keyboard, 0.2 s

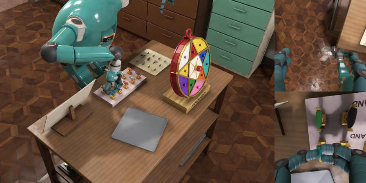R -115 1034 1086, -11 98 -15, 61 19 77, 3, tips 0 -12 129, 12 8 130, -12 9 129. L 211 880 1766, 1 100 -1, -50 0 -87, 126, tips 0 75 145, 12 -74 147, -12 -74 147. Base. Camera 1090, 1 68 73, 100 -2 0

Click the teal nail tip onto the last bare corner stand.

R> r1 x1 thumb 0 -1 1
